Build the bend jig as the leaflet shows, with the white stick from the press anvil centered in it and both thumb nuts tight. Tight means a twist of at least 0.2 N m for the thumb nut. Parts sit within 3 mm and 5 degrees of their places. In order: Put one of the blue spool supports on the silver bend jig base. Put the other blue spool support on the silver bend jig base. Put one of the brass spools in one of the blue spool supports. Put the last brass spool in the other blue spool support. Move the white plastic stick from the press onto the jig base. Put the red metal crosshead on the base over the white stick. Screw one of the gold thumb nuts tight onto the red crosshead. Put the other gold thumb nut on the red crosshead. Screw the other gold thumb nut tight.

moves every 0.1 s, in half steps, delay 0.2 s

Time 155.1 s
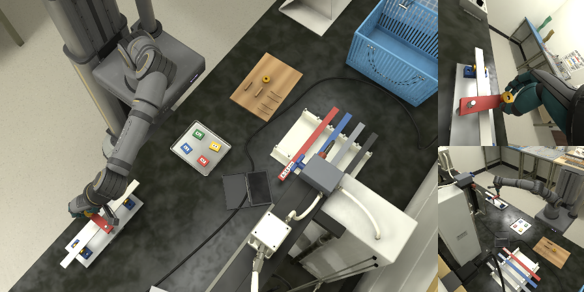C568 R410793315501600500402501481025t513521604i520558605m505558605e459740397

R503500501498356501500
R503496501496362502500t499501500
R500490500496366500500
R499490498494364500500
R501490497495358498500
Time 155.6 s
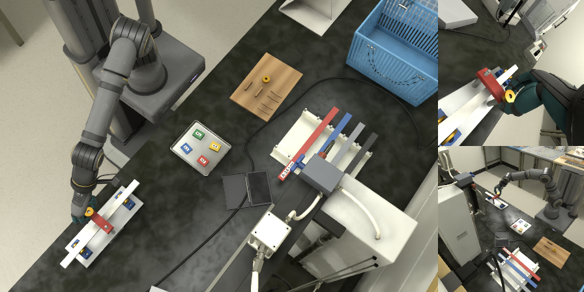C568 R410794315501600503460503408024t513521604i520558605m505558605e442725411

R500492496494352496500
R501492497496358495500t500502500i500497500m500501500
R499494498496396495500i500499500m500499500
R500496500496448495500t501508498i499497499m500497499
R502498499498518496500t501513497i499495499m500495499
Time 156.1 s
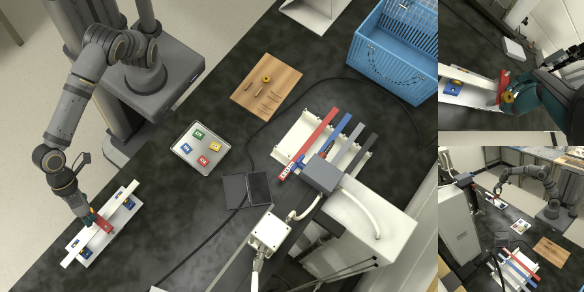C568 R410793315498600502551502414024t512521604i520558605m505558605e426729405

R502500499499578498500m500495499
R502500499500618500500t500513497i500495499m500495499
R503500501500638500500i499495499
R502500499500640500500t502513497
R502500499497638499500m500495498
